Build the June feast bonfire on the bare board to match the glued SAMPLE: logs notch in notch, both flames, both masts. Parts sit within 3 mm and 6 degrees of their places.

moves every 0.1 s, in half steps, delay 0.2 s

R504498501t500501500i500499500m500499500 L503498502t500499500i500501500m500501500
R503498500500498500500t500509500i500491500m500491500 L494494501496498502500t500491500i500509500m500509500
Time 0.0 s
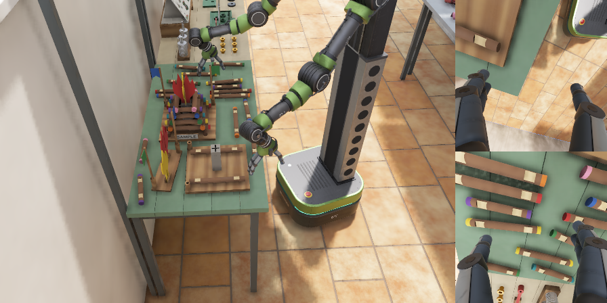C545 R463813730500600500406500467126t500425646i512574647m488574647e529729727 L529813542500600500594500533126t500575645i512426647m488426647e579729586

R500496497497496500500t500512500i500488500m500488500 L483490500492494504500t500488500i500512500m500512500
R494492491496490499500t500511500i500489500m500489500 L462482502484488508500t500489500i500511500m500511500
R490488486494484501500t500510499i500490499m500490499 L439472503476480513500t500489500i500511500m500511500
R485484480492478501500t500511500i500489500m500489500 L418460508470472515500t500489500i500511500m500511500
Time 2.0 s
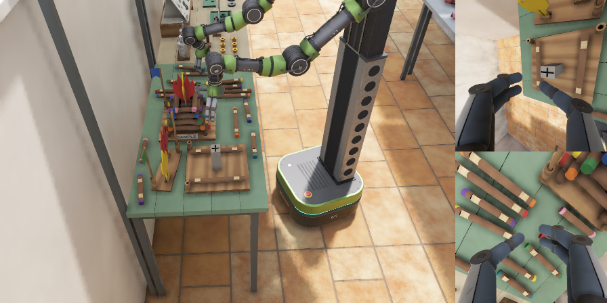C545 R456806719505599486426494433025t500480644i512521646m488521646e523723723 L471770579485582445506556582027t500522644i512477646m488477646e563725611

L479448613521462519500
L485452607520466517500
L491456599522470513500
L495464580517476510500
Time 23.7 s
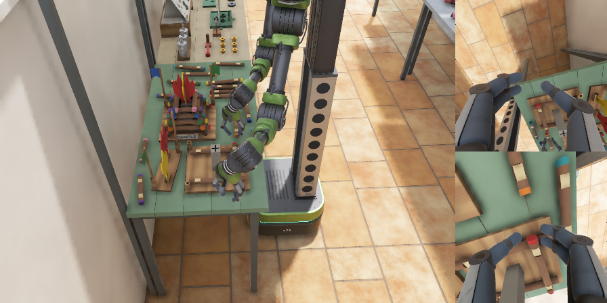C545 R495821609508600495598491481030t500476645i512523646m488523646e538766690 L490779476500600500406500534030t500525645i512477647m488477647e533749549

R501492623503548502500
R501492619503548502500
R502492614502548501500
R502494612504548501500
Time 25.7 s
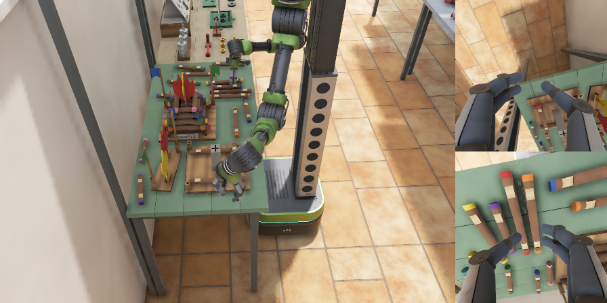C545 R495815712491599495492494400030t500476645i512523646m488523646e578765729 L491778476500600500406500534030t500525645i512477647m488477647e533748549

R499494629504546491500
R498494634504544491500
R499496629503536492500
R500496618502528494500
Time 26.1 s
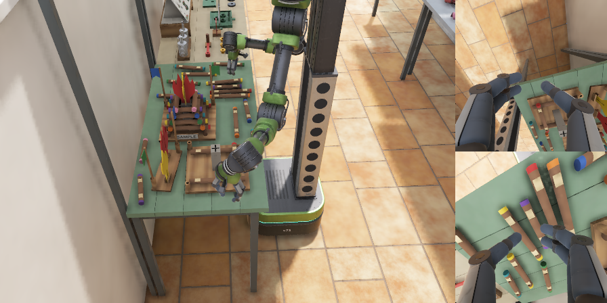C545 R495814736496600499461498408030t500476645i512523646m488523646e574767714 L491779476500600500406500534030t500525645i512477647m488477647e533748549

R500496596
R500496569
R501498540
hold
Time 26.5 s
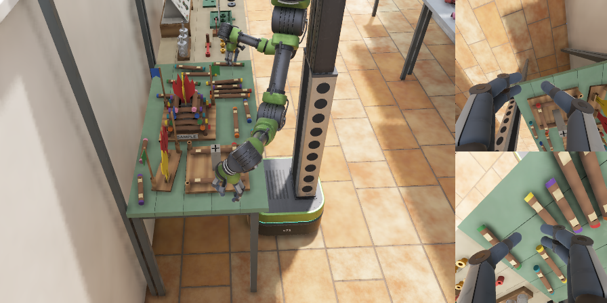C545 R494813754499600500447499415030t500476645i512523646m488523646e566769711 L490779476500600500406500534030t500525645i512477647m488477647e533748549

hold
hold
hold
hold
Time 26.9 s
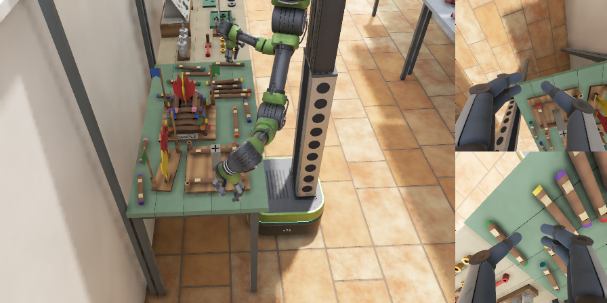C545 R494813759500600500447500415030t500476645i512523646m488523646e564769710 L491779476500600500406500534030t500525645i512477647m488477647e533748549

hold
L497502515499502502500
L489510529499504502500
L481520555499508502500
L473526576497510500500
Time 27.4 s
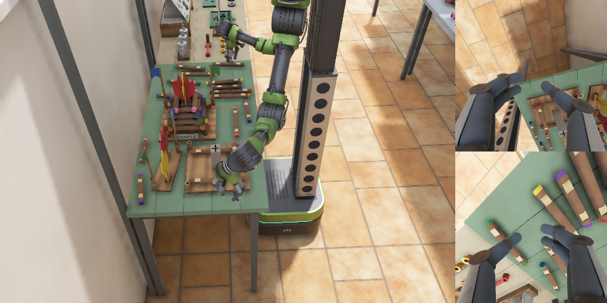C545 R494813759500600501447500415030t500476645i512523646m488523646e564769711 L490779478500600499406500535030t500525645i512477647m488477647e533750550

L468532600496512502500
L467534616496514502500
L472534625496516502500
L479530630498516503500
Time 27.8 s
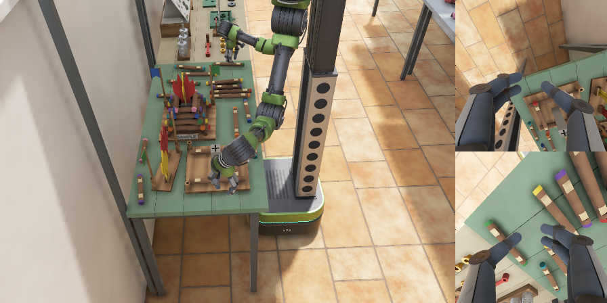C545 R494813759500600501447500415030t500476645i512523646m488523646e564769711 L485784491499600498409500540030t500525645i512477647m488477647e533755558

L488524631498516503500
L494520633498516503500
L498514634498516503500
L504508636498516503500
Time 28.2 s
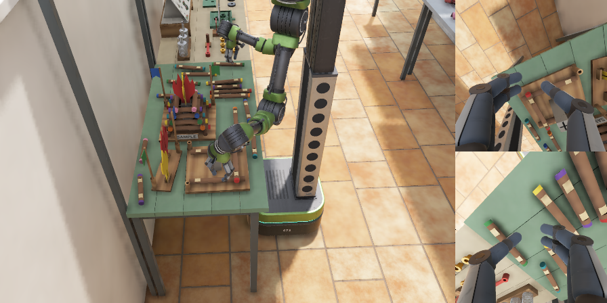C545 R494813759500600501447500415030t500476645i512523646m488523646e564769711 L481789513497600495413500549030t500525645i512477647m488477647e536764576

L513502634498516503500
L518498633498516503500
L524492632498516503500
L527488632498516503500
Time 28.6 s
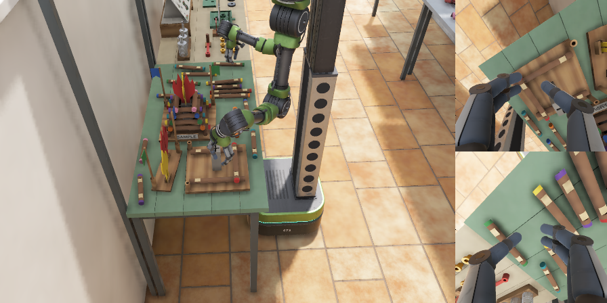C545 R494813759500600500447500415030t500476645i512523646m488523646e564769711 L481791537495600493418500557030t500525645i512477647m488477647e543769593

L528484630499516502500
L522484631500518500500
L508488631502518497500
L492494629502520494500
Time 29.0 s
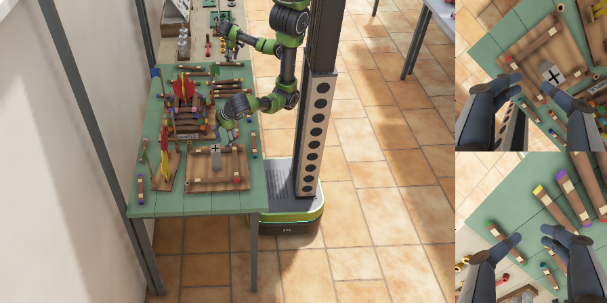C545 R494813759500600500447500415030t500476645i512523646m488523646e564769711 L485789560493599492424500565030t500525645i512477647m488477647e554771609

L476502627503520492500
L467508626503520490500
L464514627503518490500
L468516627501518491500
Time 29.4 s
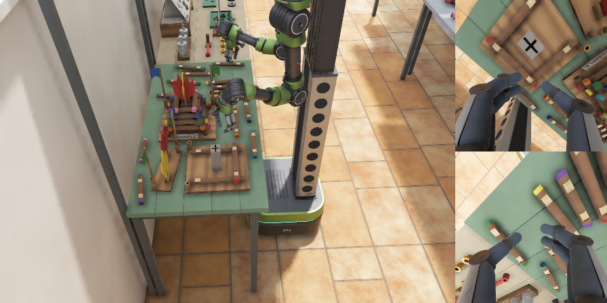C545 R494813759500600500447500415030t500476645i512523646m488523646e564769711 L483788586497600493434503575030t500525645i512477647m488477647e564770614

L476516630501518491500
L485514632500518493500
L494514633500518493500
L501514633501518496500
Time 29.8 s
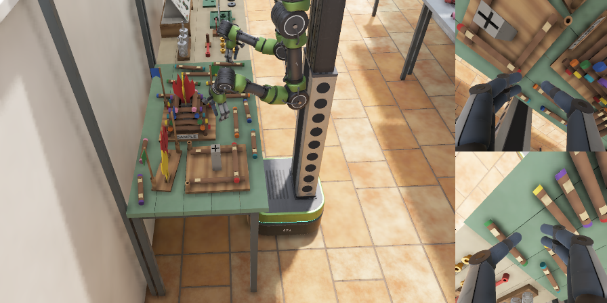C545 R494813759500600500447500415030t500476645i512523646m488523646e564769711 L478791606501600493442507581030t500525645i512477647m488477647e565770610

L511512633501518496500
L521512630500518497500
L532512628500518497500
L542512628501518498500
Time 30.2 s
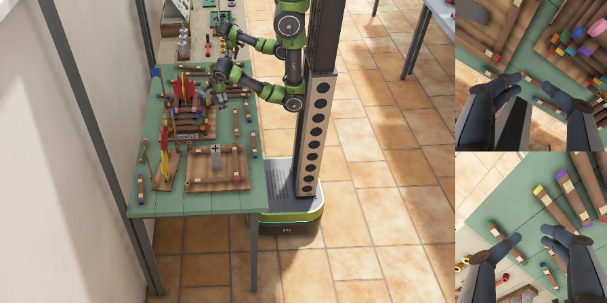C545 R494813759500600500447500415030t500476645i512523646m488523646e564769711 L479793629504600491451510587030t500525645i512477647m488477647e564770605

L550510626503518500500
L558510622503518500500
L565510615503518500500
L572510613503518500500
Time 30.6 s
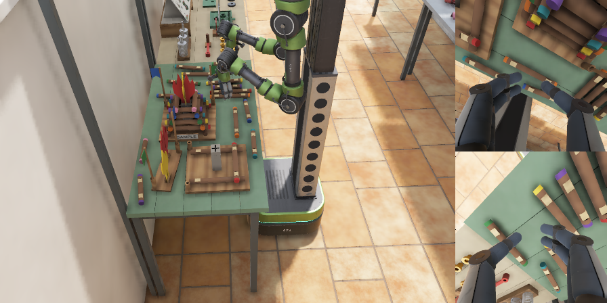C545 R494813759500600500447500415030t500476645i512523646m488523646e564769711 L487795654504599490463511592030t500525645i512477647m488477647e560770602

L577512609503518500500
L578518607503518500500
L573526608504520501500
L560538609504520501500
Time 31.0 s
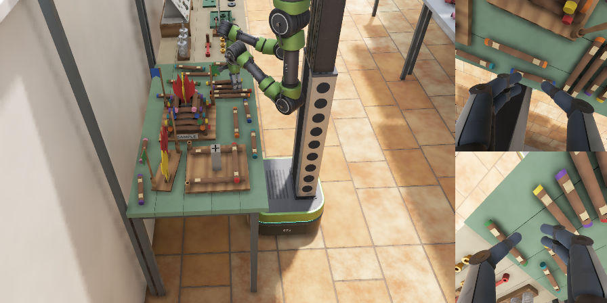C545 R494813759500600500447500415030t500476645i512523646m488523646e564769711 L499797671503599490472510595030t500525645i512477647m488477647e558770601

L530554610503520500500
L498568606501518498500
L467576602500516500500
L448578593502514501500
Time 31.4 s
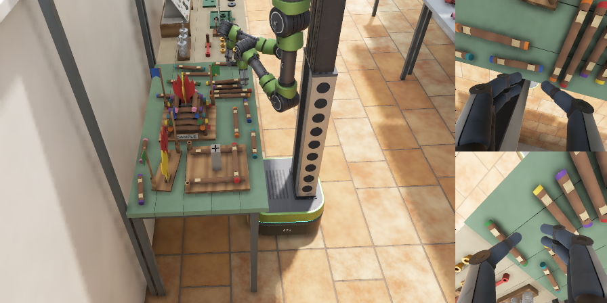C545 R494813759500600500447500415030t500476645i512523646m488523646e564769711 L507806692501600491485510598031t500525645i512477647m488477647e551771608

L434578586503512500500
L427578578503510500500
L426572570503510500500
L430562561502508501500
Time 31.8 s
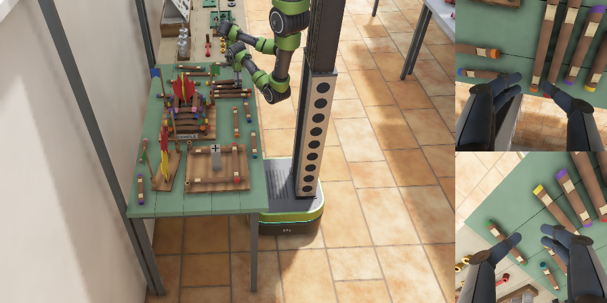C545 R494813759500600500447500415030t500476645i512523646m488523646e564769711 L499818706501600490492510599031t500525645i512477647m488477647e545770618

L442548547502506501500
L458532531
L477518515
hold
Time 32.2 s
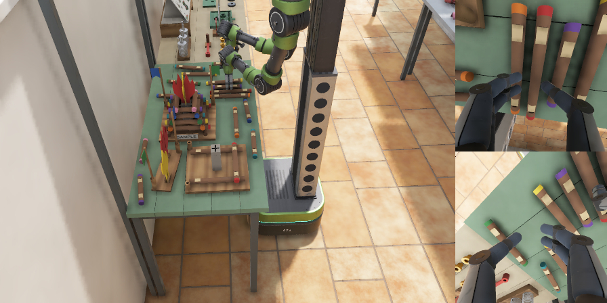C545 R494813759500600500447500415030t500476645i512523646m488523646e564769711 L487829716501600490497510599031t500525645i512477647m488477647e536766631

hold
hold
hold
hold
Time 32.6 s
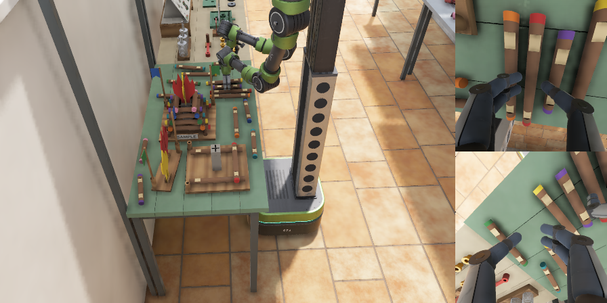C545 R494813759500600500447500415030t500476645i512523646m488523646e564769711 L485831718500600491497509600031t500525645i512477647m488477647e534765634

hold
hold
hold
L503498495
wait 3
R507500507500504500500 L501510498
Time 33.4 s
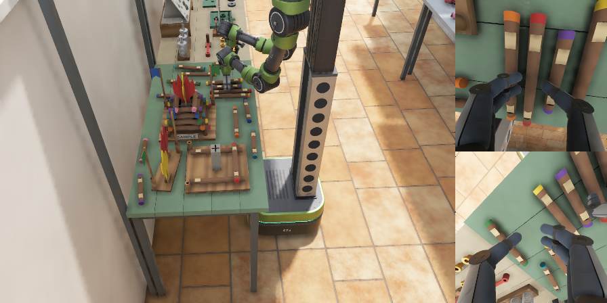C545 R494813759500600500447500415030t500476645i512523646m488523646e564769711 L485831718500600491497509600031t500525645i512477647m488477647e534765634

R516500516500508500500 L501522498
R526500526500514500500 L501534498
R532500530500520500500 L501540498499502502500
R534498532500524500500 L501538498
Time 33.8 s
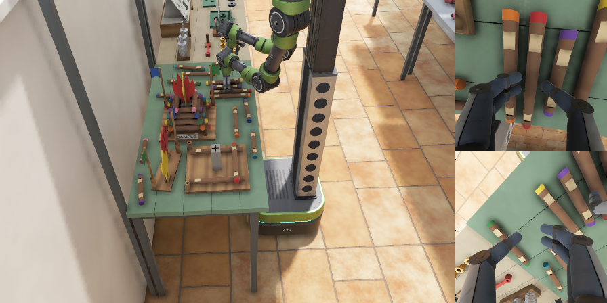C545 R496813761500600500445500417030t500476645i512523646m488523646e564769710 L485833718500600491497509600031t500525645i512477647m488477647e534765634

R534498532500524500500 L502530497t500496500i500504500m500504500
R532498528501520498500 L501516498500500500500t500495500i500505500m500505500
R527500521501514498500 L502508497i500505500m500505500
R516500512 Lt500496500i500505500m500505500
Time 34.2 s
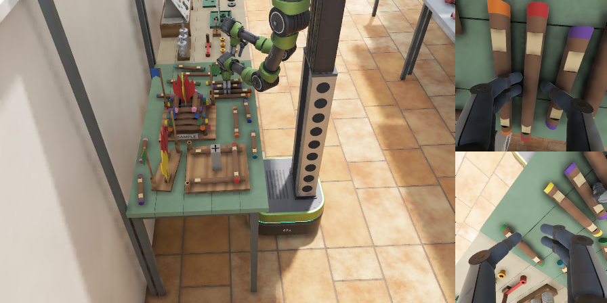C545 R501813767500600500434499425030t500476645i512523646m488523646e563769709 L485839718500600490498510600027t500523645i512478647m488479647e533764635

Lt500496500i500505500m500505500
R503498500 Lt500496499i500503499m500503499
L503504492t500487495i500509496m500509496
L503502492t500479490i500515493m500515493
L502496494t500478490i500516493m500516493
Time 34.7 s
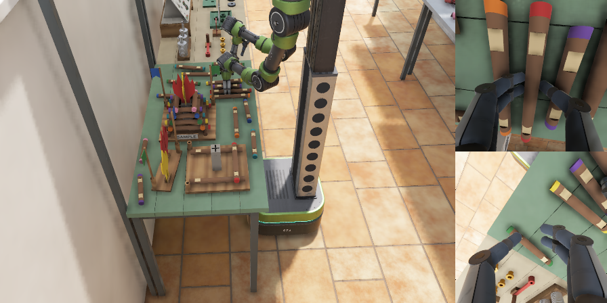C545 R504814769500600500430500428030t500476645i512523646m488523646e562769708 L485839718500600491498509600021t500521646i512483647m488483647e533764635

L502482497i500517494m500517494
L501464498i500517493m500517493
L501436498
L502410497
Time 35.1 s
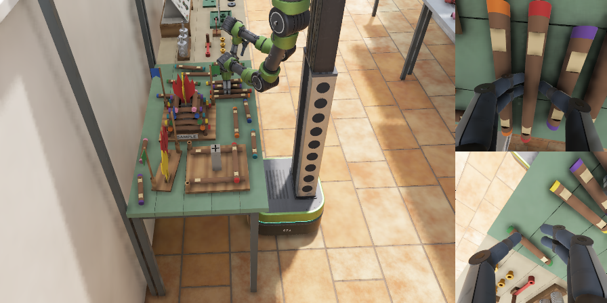C545 R504814769500600500431500428030t500476645i512523646m488523646e562769708 L485839717500600490498510600018t500518644i512483646m488483646e533765635

L502388494
L503374490
L502366487
L503364482
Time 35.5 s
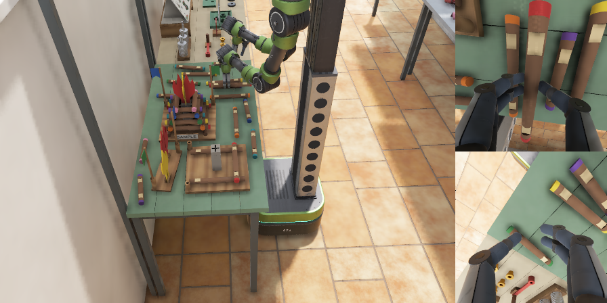C545 R504814769500600500431500428030t500476645i512523646m488523646e562769708 L485825717500600491498509600018t500518644i512483646m488483646e534765633

L503366475
L503368468
L505370459
L505374447
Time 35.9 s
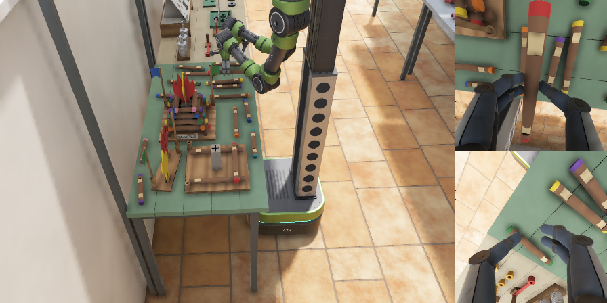C545 R504814769500600500431500428030t500476645i512523646m488523646e562769708 L485799714500600491498509600018t500518644i512483646m488483646e533765633

L506382433
L507394417
L507412400
L508432385
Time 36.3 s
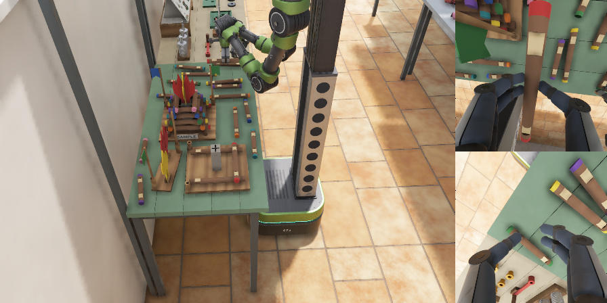C545 R504814769500600500431500428030t500476645i512523646m488523646e562769708 L486780706500600491498509600018t500518644i512483646m488483646e532765633

L507458373500498500500
L509480367503496502500
L509500364503488502500
L507510363502480501500
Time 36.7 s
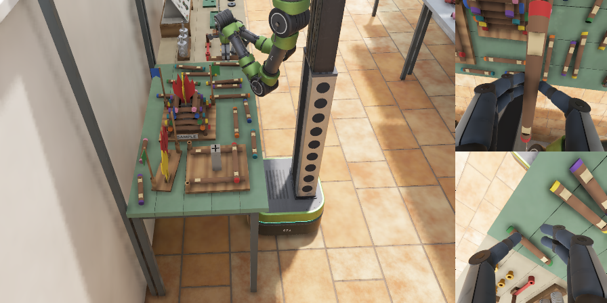C545 R504814769500600500431500428030t500476645i512523646m488523646e562769708 L487766684499600492497508600018t500518644i512483646m488483646e534767624

L501516364500472500500
L497518363498468499500
L490520365497464498500
L485520366497462498500
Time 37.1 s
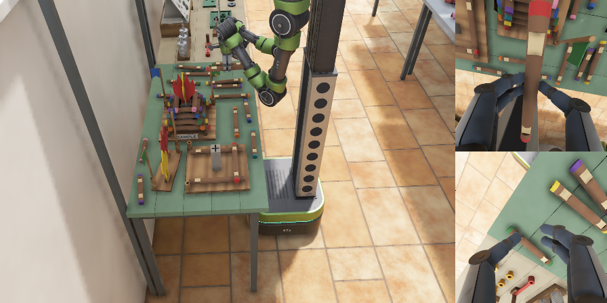C545 R504813769500600500431500428030t500476645i512523646m488523646e562769708 L488767663499600493487506599018t500518644i512483646m488483646e542770614

L479520367495458497500
L473518368495456497500
L468518369495454497500
L463518373496454499500
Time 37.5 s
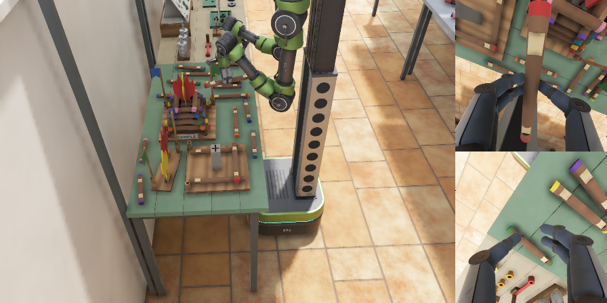C545 R504814769500600500431500428030t500476645i512523646m488523646e562769708 L485771640502600493465508593018t500518644i512483646m488483646e551771607

L459518378497454500500
L456518383497454500500
L452518385497452500500
L448518387497452500500
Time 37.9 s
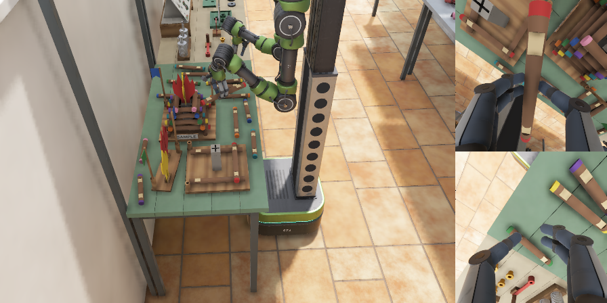C545 R504813769500600500431500428030t500476645i512523646m488523646e562769708 L479774618506600493441510580018t500518644i512483646m488483646e553771607

L445520387497452500500
L442524388499452502500
L441534389499452502500
L442546392499454502500
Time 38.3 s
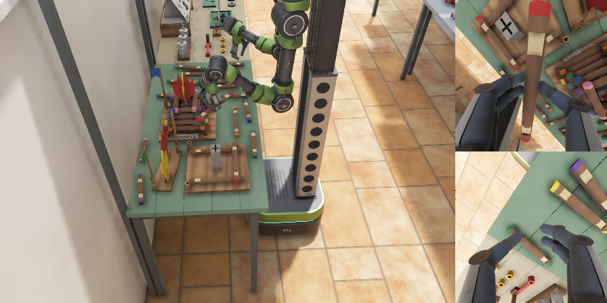C545 R504813769500600500431500428030t500476645i512523646m488523646e562769708 L470777598508599494421510560018t500518644i512483646m488483646e547771606

L444562396498454499500
L449576402498454499500
L455594414497456500500
L463606427499460502500
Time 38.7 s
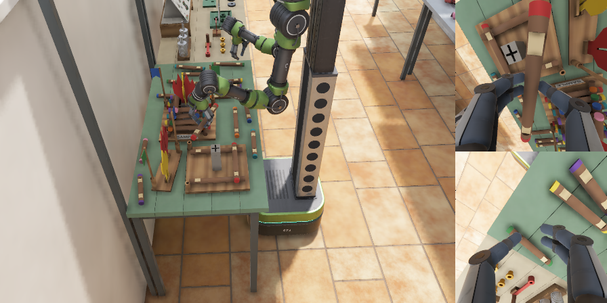C545 R504813769500600500431500428030t500476645i512523646m488523646e562769708 L460784579510599497407511535018t500518644i512483646m488483646e541770602

L472618443498462503500
L478624455499466502500
L485624472499472502500
L492612484499480502500t500480492m500518493
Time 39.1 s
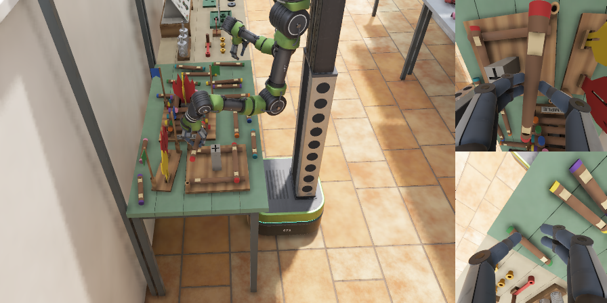C545 R504813769500600500431500428030t500476645i512523646m488523646e562769708 L453802566511599500401511511018t500518644i512483646m488483646e539770600

L497590493
L500564497
L501536498499498502500
hold
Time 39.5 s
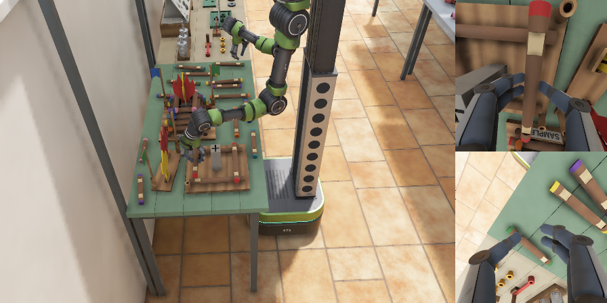C545 R504813769500600500431500428030t500476645i512523646m488523646e562769708 L451823562511599501401511497018t500518644i512483646m488483646e540770601

hold
hold
hold
hold
